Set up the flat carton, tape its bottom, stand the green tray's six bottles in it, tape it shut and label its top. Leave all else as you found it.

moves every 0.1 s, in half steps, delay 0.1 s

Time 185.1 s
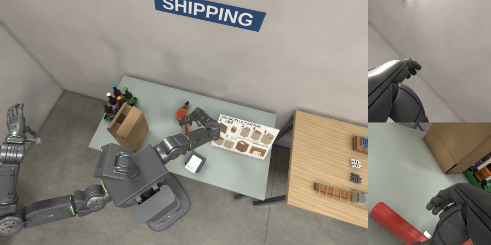C566 R506887414500600500400500490054t513507604i517572605m504573605r489573602l477574591e544795366 L334712346481582553528557422081t512532589i517390590m503390591r489389588l474396571e330735248

R502564497
R501564498
R499558497
R499552497
R499542497
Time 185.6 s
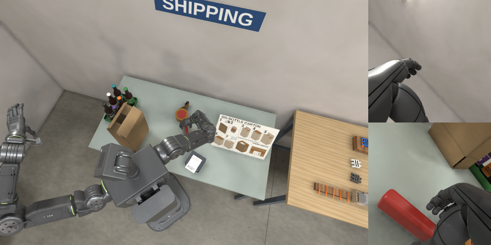C566 R507898414500600500400500490054t513507604i517572605m504573605r489573602l477574591e537805366 L334712346481582553528557422081t512532589i517390590m503390591r489389588l474396571e330735248

R499532497
hold
hold
R501502498
hold
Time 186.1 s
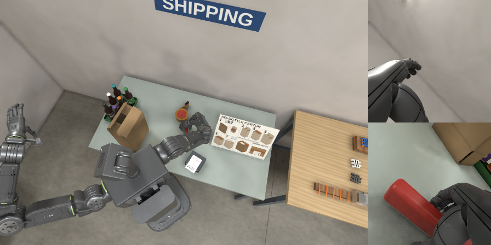C566 R506905414500600500400500490054t513507604i517572605m504573605r489573602l477574591e532810366 L334712346481582553528557422081t512532589i517390590m503390591r489389588l474396571e330735248

Rm499499500
hold
hold
hold
R502500501m500499500
hold
hold
R503500499
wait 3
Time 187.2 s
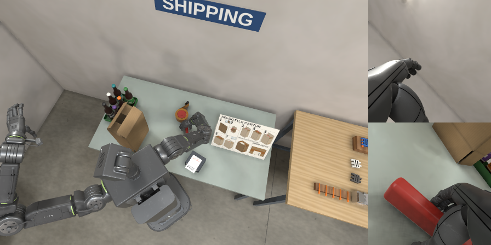C566 R507905414500600500400500490053t513507604i517572605m503572605r489573602l477574591e532810366 L334712346481582553528557422081t512532589i517390590m503390591r489389588l474396571e330735248

Rt500504501i500498500m500497501r500497500l500496500
Rt500506500i500495500m500495500r500495500l500494500
Rr500495500l500494500
Rt500504500i500495500m500495500r500495500l500494500
Rt500504500i500495500m500495500r500495500l500494500
Rt500504500m500495500r500495500l500494500
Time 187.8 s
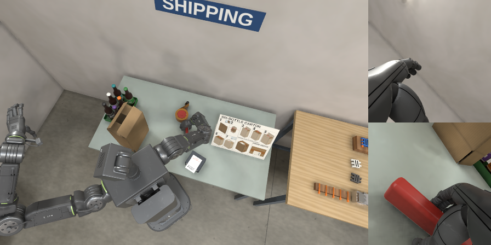C566 R507905414500600500400500490043t513512604i517568605m503568605r489567602l477567592e532810366 L334712346481582553528557422081t512532589i517390590m503390591r489389588l474396571e330735248

Rt500504500i500495500m500495500r500495500l500494500
Rt500504500i500494500m500495500r500495500l500494500
Rt500504500m500495500r500495500l500495500
Rt500504500i500494500m500495500r500495500l500495500
Rt500504500i500494500m500495500r500495500l500495500
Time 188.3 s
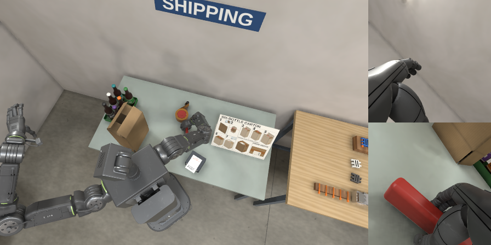C566 R507905414500600500400500490032t513517604i517563606m503561605r489560602l476558592e532810366 L334712346481582553528557422081t512532589i517390590m503390591r489389588l474396571e330735248

Rt500504500i500494500m500495500r500495500l501495500
R501502498t500504500i500493499m500495500r500495500l501495500
Rt500504500i500493499m500495500r500494500l500495500
Rt500499500i500493500m500495500r500494500l500501500
Rm500495500r500500499l500501500
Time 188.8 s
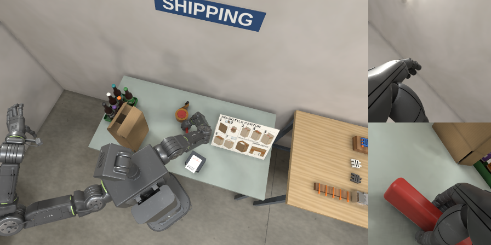C566 R506905414500600500400500490019t513522605i517554605m503552605r489552603l477551592e532810366 L334712346481582553528557422081t512532589i517390590m503390591r489389588l474396571e330735248

Ri500495500m500495500
Ri500493500m500494500
Rm500500499
Ri500492499
Rt501519496i500490496m501495498r500499500l500499500
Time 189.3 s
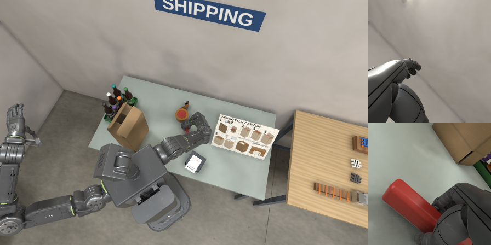C566 R506905414500600500400500490016t513519605i517549607m503547606r489552602l477552592e532810366 L333712346481582553528557422081t512532589i517390590m503390591r489389588l474396571e330735248

Rt503533487i499482491m501489495r501497499l500498499
Rt505543478i498477487m501486494r501496499l501497499
Rt505539479i498476487r501495498
Rt504531483r500497499l501495499
Rt503526486
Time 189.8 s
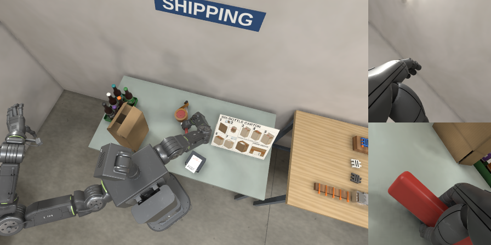C566 R507905414500600500400500490000t514534601i518543604m505539602r490548601l477553592e532811366 L334712346481582553528557422081t512532589i517390590m503390591r489389588l474396571e330735248

R501498498500500500500
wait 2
R498492499r500499500l501494499
R495486497
R493480496496500500500
R494478494489500498500r500499500l502493498
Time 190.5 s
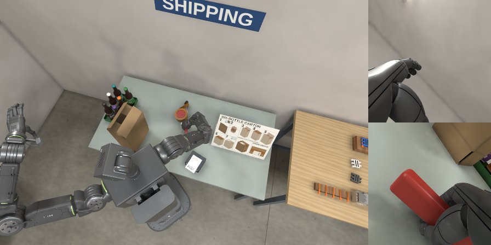C566 R506904414500600500401500490000t514533601i518543604m505539602r490546600l477552592e533810366 L334712346481582553528557422081t512532589i517390590m503390591r489389588l474396571e330735248

R496482491478500498500
R497488489469500498500
R500494488467500497500
R499498490471500499500
R501500491480500498500
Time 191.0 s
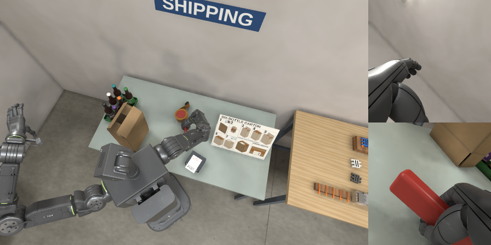C566 R506902412502599484401500490000t514533601i518544604m505538602r490545600l477550591e531809369 L334712346481582553528557422081t512532589i517390590m503390591r489389588l474396571e330735248

hold
R500498496
Rt502526486r500499500l501497499
hold
hold
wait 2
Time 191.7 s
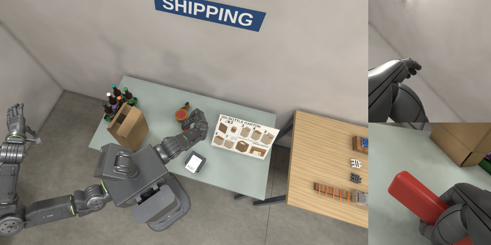C566 R506902411502598478401500490000t514533601i518544604m505538602r490544600l478548591e527811372 L334712346481582553528557422081t512532589i517390590m503390591r489389588l474396571e330735248

R499498497
Rt501525487r500499500
hold
R499498497
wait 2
Ri499491496m499502498r501492494l503490496
Ri500493496m499506499r502486491l504487494
Ri500491495m499508500r502487490
Ri500487494m499501498r502488490l505490495
Rt498521489m499496499r501488489l505494497
